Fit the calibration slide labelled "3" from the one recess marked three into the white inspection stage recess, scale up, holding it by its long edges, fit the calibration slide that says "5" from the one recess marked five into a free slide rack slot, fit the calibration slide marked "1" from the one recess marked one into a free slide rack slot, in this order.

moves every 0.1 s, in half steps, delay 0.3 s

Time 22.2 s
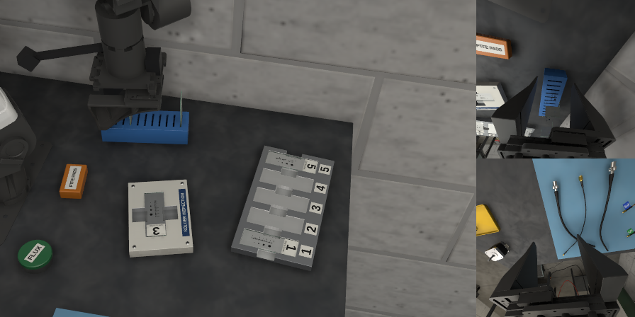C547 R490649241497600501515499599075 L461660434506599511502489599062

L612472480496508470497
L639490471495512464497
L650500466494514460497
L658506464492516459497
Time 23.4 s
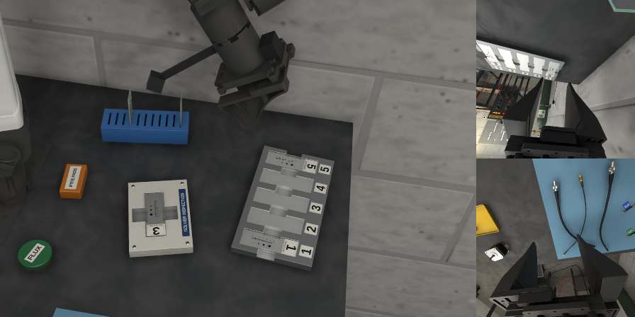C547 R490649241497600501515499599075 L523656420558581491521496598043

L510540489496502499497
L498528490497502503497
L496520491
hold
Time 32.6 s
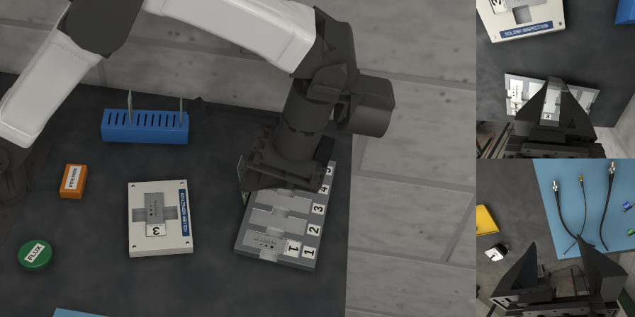C547 R490649241497600501515499599075 L515667401490599503525499597026

hold
hold
hold
hold
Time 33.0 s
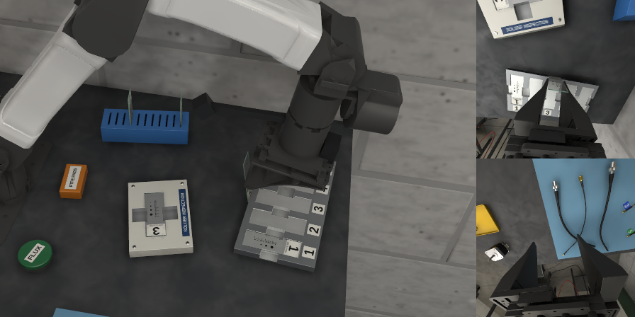C547 R490649241497600501515499599075 L516665400488599503526500597026

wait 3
L504492499499500496506
L488480503500500498500
L472466513502498500500
L455452526502496500500
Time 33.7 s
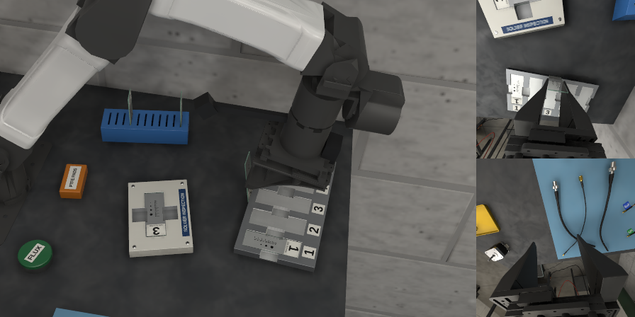C547 R490649241497600501515499599075 L516665400487599503526500597025

L433442546504492501500
L413440563507488504500
L397448574510484508500
L390460579510484508500
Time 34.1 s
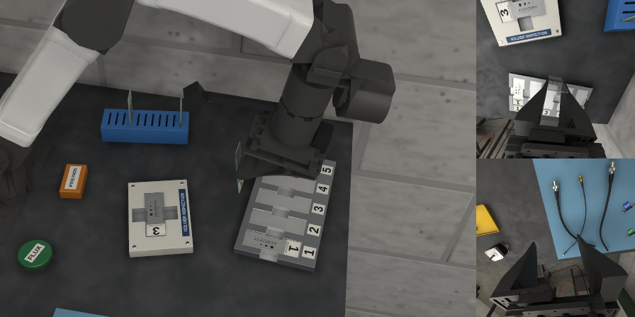C547 R490649241497600501515499599075 L510659404487599504523499597025

L391478581508484508500
L393494583508482508500
L403508580506484509500
L413514574506486507500
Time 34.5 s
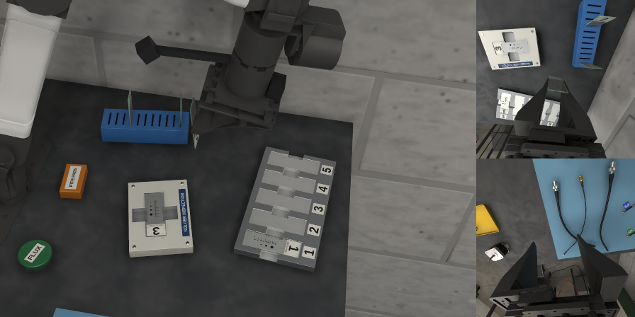C547 R490649241497600501515499599075 L491652419482598508512494599025

L436514556505490505500
L459510535503492503500
L478504520502496501500
hold
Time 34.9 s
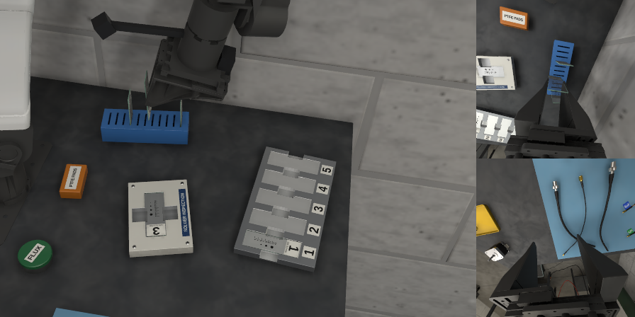C547 R490649241497600501515499599075 L476654432475597509503492600025

L495500505
hold
hold
hold
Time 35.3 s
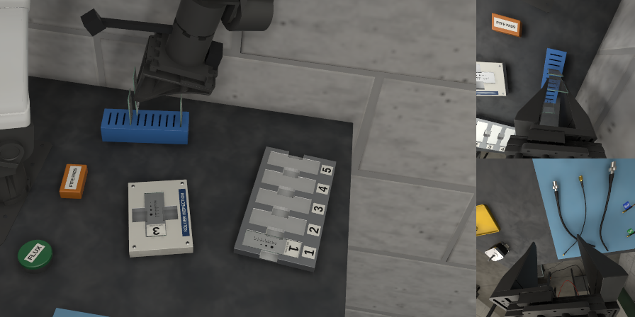C547 R490649241497600501515499599075 L473655434474596508501492600025

hold
L498508500500500500500
L500516498500500502500
L501520498
L502522500
L500524500
L498522499
